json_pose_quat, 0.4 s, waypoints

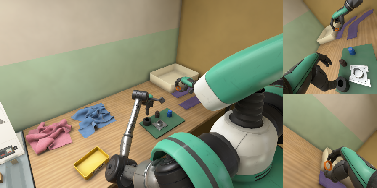R 616 -338 918, 56 2 -83, 83 3 56, 28, tips 15 26 124, 24 68 125, 6 68 125, -10 43 56, -22 42 51. L 551 -42 907, 10 -9 -99, -66 74 -14, 54, tips 15 -12 124, 24 -81 126, 6 -81 125, -10 -40 66, -22 -39 59. Base. Camera -84 403 1530, 71 -44 -55, -54 -84 -2
{"right": {"position": [0.616, -0.338, 0.918], "rotation": [0.204, 0.663, 0.689, 0.211], "gripper": 0.028, "thumb": [0.015, 0.026, 0.124], "index": [0.024, 0.068, 0.125], "middle": [0.006, 0.068, 0.125], "ring": [-0.010, 0.043, 0.056], "little": [-0.022, 0.042, 0.051]}, "left": {"position": [0.551, -0.042, 0.907], "rotation": [0.030, -0.358, 0.931, -0.061], "gripper": 0.054, "thumb": [0.015, -0.012, 0.124], "index": [0.024, -0.081, 0.126], "middle": [0.006, -0.081, 0.125], "ring": [-0.010, -0.040, 0.066], "little": [-0.022, -0.039, 0.059]}, "base": [0.000, 0.000, 0.000]}

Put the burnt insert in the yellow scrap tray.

{"right": {"rotation": [0.205, 0.663, 0.688, 0.211], "gripper": 0.013, "thumb": [0.016, 0.040, 0.120], "index": [0.023, 0.061, 0.124], "middle": [0.006, 0.063, 0.123]}, "left": {"position": [0.555, -0.112, 0.892], "rotation": [0.002, -0.345, 0.938, -0.004], "gripper": 0.053, "ring": [-0.010, -0.040, 0.065], "little": [-0.021, -0.039, 0.059]}}
